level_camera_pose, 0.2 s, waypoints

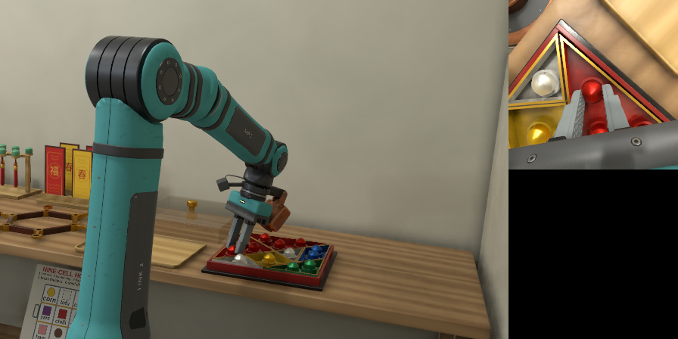R -15 427 1332, -26 96 -12, -62 -7 78, 24. Camera 468, 1 18 98, 100 -7 0
R496607583474596488438493578024

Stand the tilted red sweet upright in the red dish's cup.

R496607583474596488438493578031
